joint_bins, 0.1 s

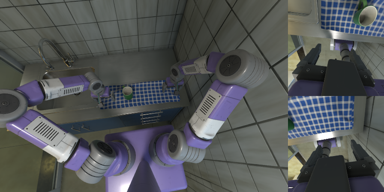R joints 17 27 8 123 -44 35 28, 383 -244 223, 0 0 -100, 0 -100 0, 94. L joints 43 38 51 127 -68 54 52, 369 185 232, 0 0 -100, -8 -100 0, 94. Torso joints 397. Camera 29 -9 974, 40 -6 -91, -15 -99 0

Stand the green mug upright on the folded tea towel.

done
